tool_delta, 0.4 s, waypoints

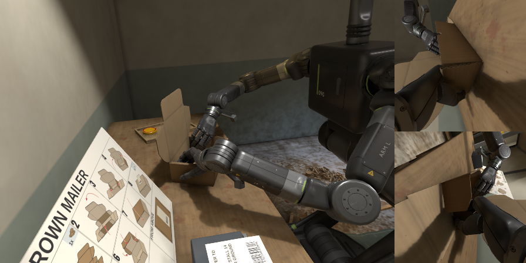R -22 454 908, -57 81 -8, 6 -5 -100, 0, tips 19 46 122, 20 57 126, 5 53 125, -12 49 123, -27 51 108. L -69 443 686, -75 64 15, -19 0 -98, 12, tips 15 -39 123, 21 -66 124, 4 -67 125, -12 -65 121, -27 -67 109. Base. Camera 1277, -2 39 92, 100 6 0

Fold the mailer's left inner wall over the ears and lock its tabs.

R501500502500502501500t497527485i500476490m500488493r501496498l500500500 L506498504494516509488t501489496i500505500m501505499r500501501l500502501 B500500500
